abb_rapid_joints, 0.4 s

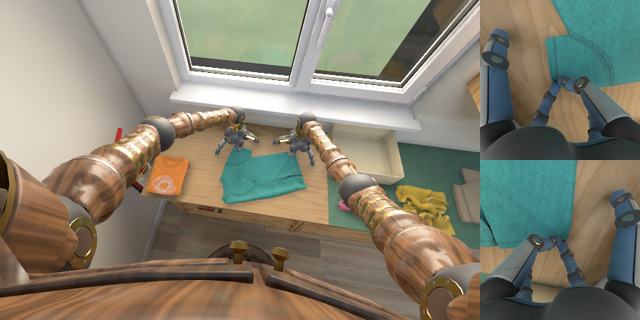R joints 19 36 -54 48 29 -73 46, 734 -189 861, 0 0 -100, 90 -44 1, 0, tips 0 -10 179, 120 0 174, -1 6 181, -119 0 176. L joints 19 52 -98 48 63 -60 66, 724 123 861, 0 0 -100, -89 -46 0, 0, tips 0 7 179, 122 0 175, 0 -11 180, -120 0 175. Torso joints 670. Base. Camera 103 10 1895, 46 7 -88, 15 -99 0
T_ROB_R: MoveAbsJ [18.7,36.0,-53.9,47.8,29.2,-72.9,46.3], vmax, fine, tool0;
T_ROB_R: g_MoveTo 0.0;
T_ROB_R: Set_thumb [0.0,-10.1,179.0];
T_ROB_R: Set_index [120.2,0.0,174.4];
T_ROB_R: Set_middle [-1.1,6.2,181.5];
T_ROB_R: Set_ring [-119.2,0.2,175.7];
T_ROB_L: MoveAbsJ [18.9,51.8,-97.9,47.9,63.5,-59.8,66.3], vmax, fine, tool0;
T_ROB_L: g_MoveTo 0.0;
T_ROB_L: Set_thumb [0.0,7.3,179.5];
T_ROB_L: Set_index [121.7,0.0,174.9];
T_ROB_L: Set_middle [-0.1,-11.4,180.4];
T_ROB_L: Set_ring [-119.6,-0.1,175.2];
Set_torso [670.1];
Set_base [0.0,0.0,0.0];

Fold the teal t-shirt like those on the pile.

T_ROB_R: MoveAbsJ [17.5,37.5,-53.1,46.8,30.0,-73.7,46.2], vmax, fine, tool0;
T_ROB_R: Set_thumb [0.0,16.6,160.4];
T_ROB_R: Set_index [115.2,0.0,177.4];
T_ROB_R: Set_middle [-0.3,-35.4,148.7];
T_ROB_R: Set_ring [-115.7,0.2,177.4];
T_ROB_L: MoveAbsJ [20.3,52.8,-98.5,50.7,63.3,-61.1,67.5], vmax, fine, tool0;
T_ROB_L: Set_thumb [0.0,-20.6,160.3];
T_ROB_L: Set_index [120.4,0.0,175.7];
T_ROB_L: Set_middle [-0.2,29.1,149.1];
T_ROB_L: Set_ring [-115.6,-0.1,177.2];
Set_base [0.0,-0.1,0.0];
